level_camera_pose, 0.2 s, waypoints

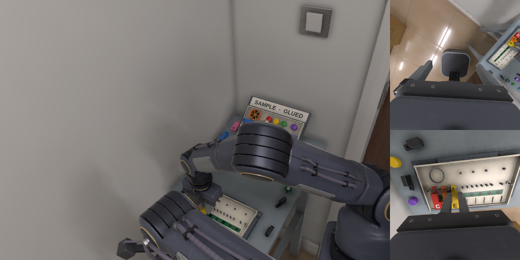R -72 871 587, 0 100 0, 81 0 -58, 15. L -86 637 260, 0 100 0, 14 0 99, 110. Base. Camera 901, -8 68 73, 99 12 0
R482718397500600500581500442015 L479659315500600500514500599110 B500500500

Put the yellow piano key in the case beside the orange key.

R482719397500600500581500442008
